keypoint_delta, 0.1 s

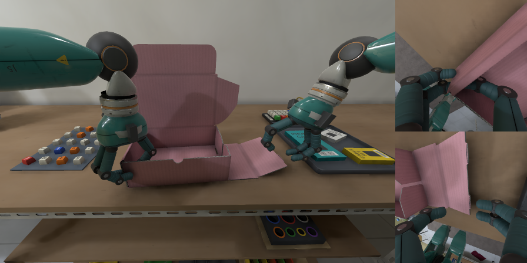R 209 228 308, -37 93 -2, 93 37 5, 50, tips 0 -34 131, 12 33 132, -12 33 132. L -149 242 247, -7 100 -6, 68 9 73, 2, tips 0 7 123, 12 -16 131, -12 -8 129. Base. Head 0 28. Camera 275, 0 47 88, 100 0 0

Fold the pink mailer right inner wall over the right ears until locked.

R499526518501498494491497497i500500500m500499499 L499506499499499496505500503t500488490i500516492m500505498 B500500500
